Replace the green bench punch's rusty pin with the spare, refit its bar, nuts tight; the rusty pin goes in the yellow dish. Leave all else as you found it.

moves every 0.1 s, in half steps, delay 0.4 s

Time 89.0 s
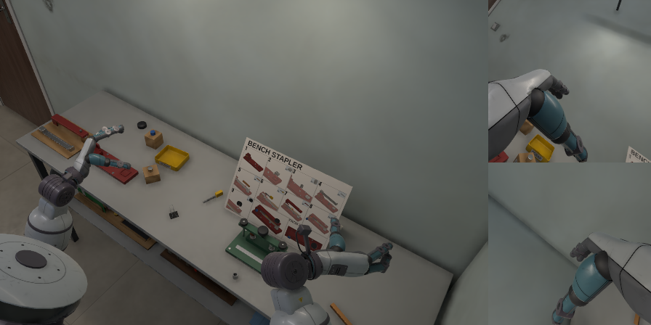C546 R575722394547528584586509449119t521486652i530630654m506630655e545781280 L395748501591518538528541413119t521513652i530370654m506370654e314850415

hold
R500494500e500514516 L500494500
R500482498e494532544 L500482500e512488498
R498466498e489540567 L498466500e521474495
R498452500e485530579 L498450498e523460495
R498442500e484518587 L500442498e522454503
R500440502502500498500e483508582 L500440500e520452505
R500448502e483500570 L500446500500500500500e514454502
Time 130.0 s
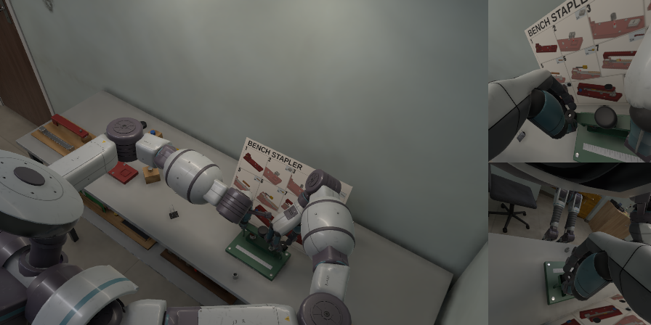C546 R535791435498600501408499460018t521539653i534577655m509577654e544732342 L502792458501600500498500400018t521462653i534425654m509423654e405730492

R502500500500500500500t499510497i499494498m500494498 Lt502490497i499506498m500506498
Rt499504499i500497499m500497499 L500500500500502500500t501496499i499502499m500503499e500488500
R502500500500502500500t500499500i500501500m500501500 Lt500501500i500499500m500499500e500478500
R500500500500504500500 L500500500500504500500e500470500
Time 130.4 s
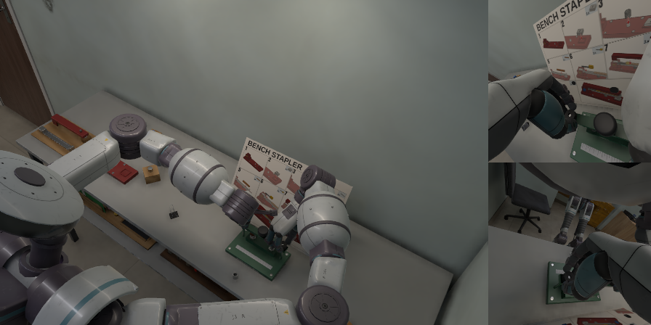C546 R535791435499600500413499450018t521539653i533577655m509577654e544732345 L502792458500600501508501400018t521462653i534425654m509423654e408726491

R500500500500508500500t500499500 L500500500500506500500i500499500m500499500e500470500
R500500500500524500500t500499500i500501500m500501500 L500500500500520500500t500501500i500499500m500499500e487472508
R500498500500544500500t500498500i500502500m500502500 L500498500500540500500t500502500i500498500m500497500
R500498498500572500500t500494500i500507500m500506500 L498498500500564500500t500506500i500493500m500494500
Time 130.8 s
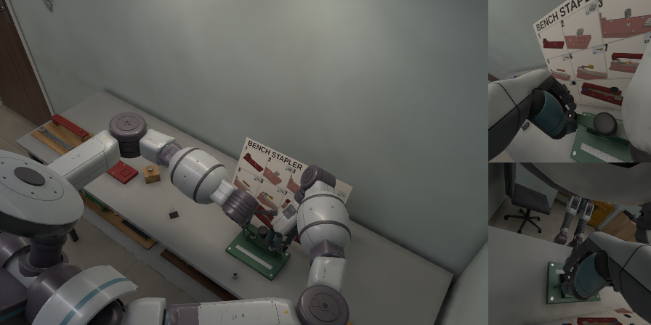C546 R535791435499600500413499451020t521538653i534578655m509578655e544732345 L502792458500600501508501400020t521464653i534424654m509423654e408724491

R500500498500594500500t500495500i499506499m500506499 L496498499500582500500i500494500m500493500
R500498498500608500500m500503499e500494391 L498496502498594500500t501503500m500496500
R500496498502610500500i500501500 L498496502498596500500t501500500m500499500
R498496498502610500500i501499500m500499500 L496498501498598500500m500501500
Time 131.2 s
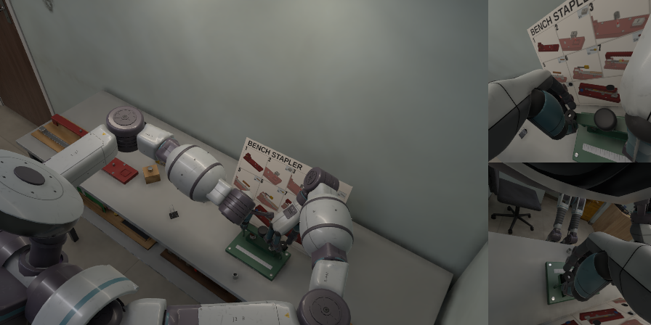C546 R535791435499600500406499466023t521536653i534580655m509580655e544732341 L502792458500600501493501400023t521465653i534422654m509421655e406718492

R498496498504610501500e483482385 L496498501498596498500t500499500e412500539
R498500498504602501500i500499500 L498498502498588498500
R498500498504590501500 L498498502498580498500
R498500498502582500500 L500500502496574499500e456492514
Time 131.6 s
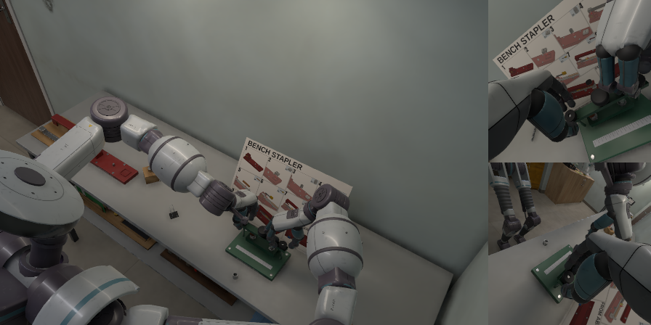C546 R536791435500600499406500534033t521532653i533586654m509585654e545732323 L502791458499600501437500422034t521469653i534416654m509415654e391716501

R498500500502576498500 L499502504496568499500
R498498502502572498500 L501498504498562500500
R496502499502570498500 L500500502498560500500
R498500500502570498500 L502498502498560500500
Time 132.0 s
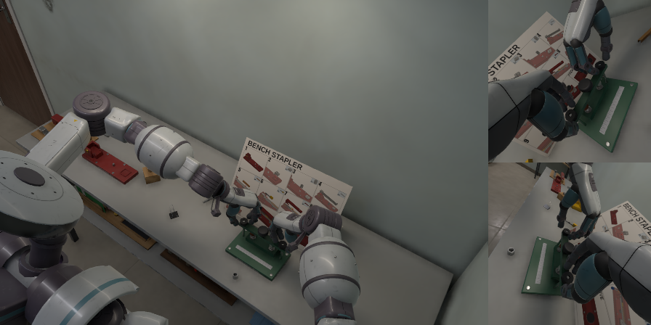C546 R535791435500600499450500587033t521531653i534585655m509584654e542728303 L501791458500600502404501473032t521469653i534416654m509415654e377715507

R498500500500570498500 L502500502498560500500
R500500502500570498500 L502500502498562500500e504574501
R498500502500576498500 L502502500498566500500e519614492
R498502502500582498500 L502504502498572502500e531632482
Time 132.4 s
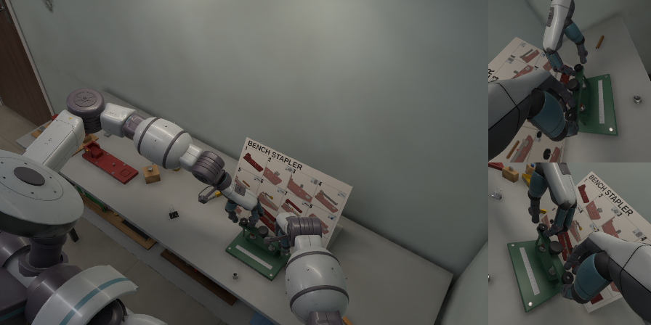C546 R535791435500600500499500600033t521531653i534585655m509584654e540727296 L501791458500600501402500518032t521469653i534416654m509416654e372714508

R498500502498590498500 L502504502500578502500
R500502502498600498500 L500504500500588502500
R500502502498600498500e520516606 L502502498500588502500
R500502502498586498500 L502502498499574504500
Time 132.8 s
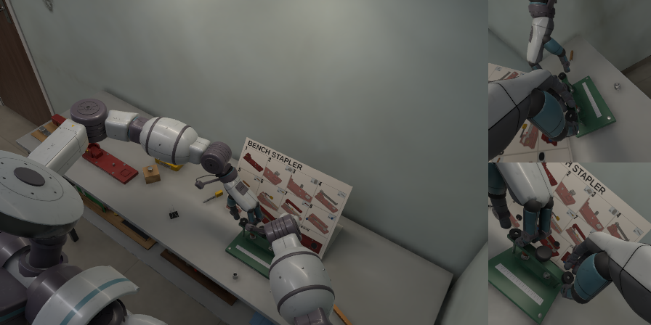C546 R535791435500600500547500588033t521531653i534585655m509584654e540728297 L501791458501600500419501558032t521469653i534416654m509416654e373727508

R500500502497560496500 L502500500501552504500
R498498500496532497500 L500500500502528502500
hold
hold
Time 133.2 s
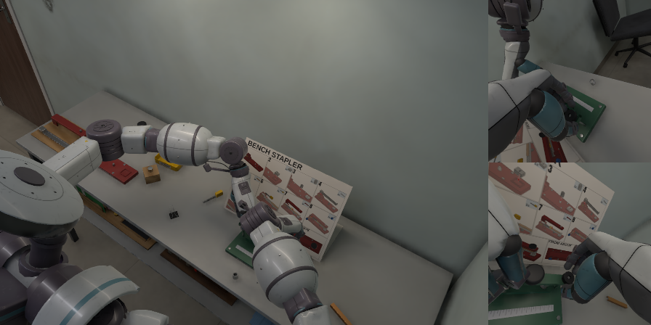C546 R535791435499600501591500540033t521531653i534585655m509584654e543731312 L501791458502600499464502593032t521469653i534416654m509416654e385741502

hold
Rt501501500i500499500 L500500500m500501500
R500502502500498500500t501504500i500496500m500496500 L500500500500498500500t500496500i500504500m500504500
R500502500t500505500i500495500 Lm500505500
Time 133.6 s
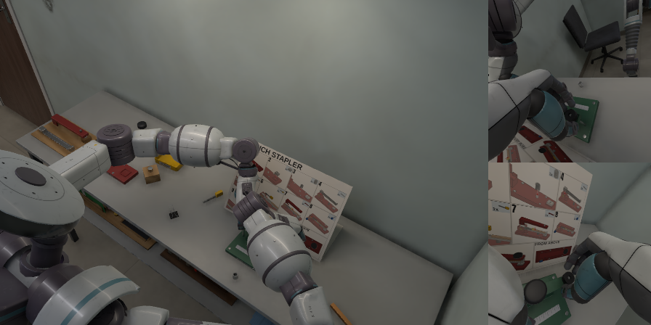C546 R535791435500600501599500513033t521531653i534585655m509584654e544733322 L501792458501600499488501599032t521469653i534416654m509416654e393742498

R500500500500498500500t500504500i500495500m500496500 L500500500500498500500t500496500i500504500m500505500
R500500500500498500500t500504500i500495500m500496500 L500500500500498500500t500497500i500505500m500505500
R500500500500494500500t500504500i500495500m500496500 L500500500500494500500t500497500m500505500
R500500498500478500500t500499500i500498500m500496500 L500500500500482500500t500502500i500505500m500505500
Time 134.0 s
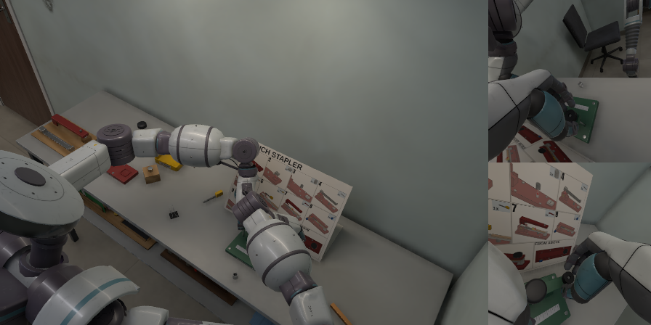C546 R535791435500600500599500514030t521533653i534583655m509584654e544733322 L501791458501600499488501599031t521468653i534417654m509417654e393742498

R500500498500458500500t500502499m500500499 L500500500500464500500t500502500i500505500m501500500
R500502498500436500500t500508498i499496499m500498499e491484430 L498500500500444500500t500497500i499501500m500502499e446494525
R500502498502420500500t501515496i499494498m500497498 L498502502500430500500t501490498i499502499m500504498
R500500498502412500500i499493498m500496499 L498500502500422498500t501485497i498504498m499507497e429480531
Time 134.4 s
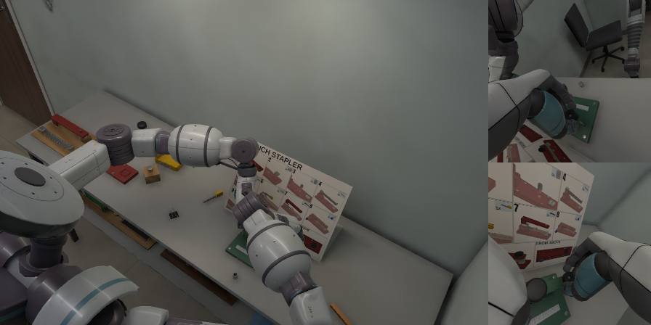C546 R535791435500600500599499516021t521537653i534578655m509579654e544733321 L501791458501600499485501599021t521464653i534423655m509423655e392742499

R502500498502410502500t500514497i499493498m500495499 L500502502498420498500t501486496i499507497m499508496
R502500500502414502500 L500500502498424498500e442466525
R502500500504418503500 L500500502498428498500t501488497m500508497
R502500500504422503500m500495498 L500498500500432498500e470476512
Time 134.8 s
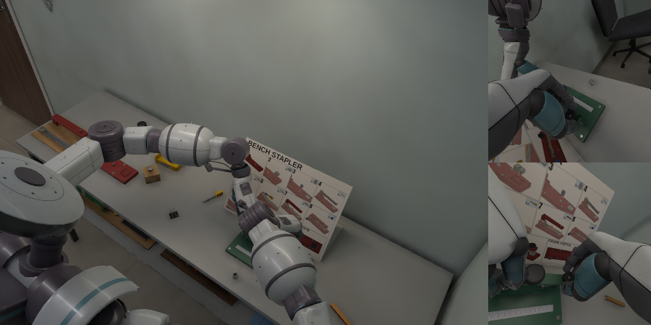C546 R535791435501600499585499553020t522537653i534577655m509578654e543730309 L501791458500600500453500588020t521464653i534424655m509423655e383741503

R502500500502426502500 L500500500500436498500
R502500502502428502500 L500500500500438498500
R502500502502430502500e504498515 L500500500500438498500
R502500502501430504500 L500500500500438498500
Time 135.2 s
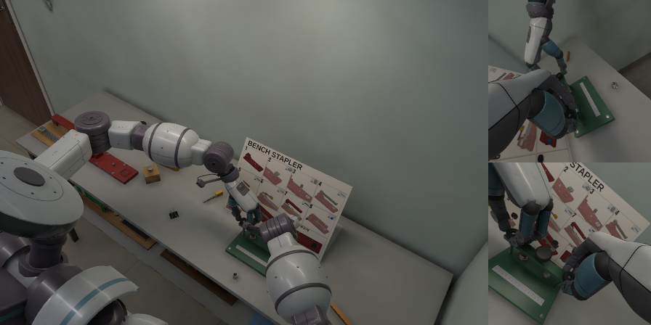C546 R535791435501600500540500592018t522538653i534577655m509578654e540728297 L501792458500600500415500552018t521462653i534425654m508423654e373735507

R502500502500428502500 L500500500500438498500
R502500502500422502500 L500500500500434500500
R502500502500418502500e516510561 L500500500502428500500e542506485
R502500502500414502500 L500500500502424500500
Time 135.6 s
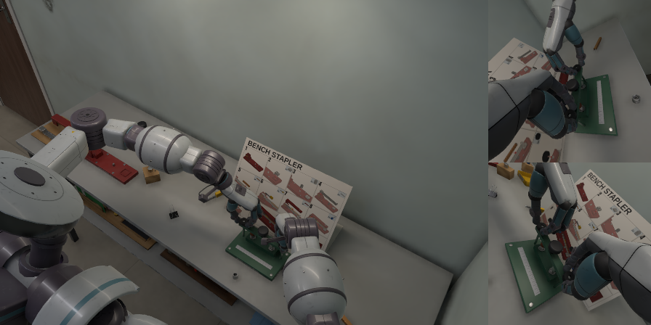C546 R535791435501600501491500600018t522538653i534577655m509578654e540728296 L501792458500600500401500510018t521462653i534425654m509423655e370733508

R502500502500410502500 L500500500502420500500e564504476
R501500504500408502500 L500500500502420500500
R501500504498408502500e511510600 L500500500502420502500e577506466
R499500504498408500500 L502500500502420502500
